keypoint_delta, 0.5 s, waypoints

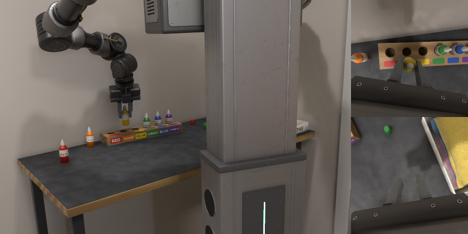R 207 297 1422, -7 98 19, 93 0 36, 30. L -208 315 1411, -10 93 35, 96 0 26, 27. Base. Camera 425, -1 23 97, 100 4 0

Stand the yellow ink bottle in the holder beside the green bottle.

R500500500 L527503544495500500504500501 B500500500
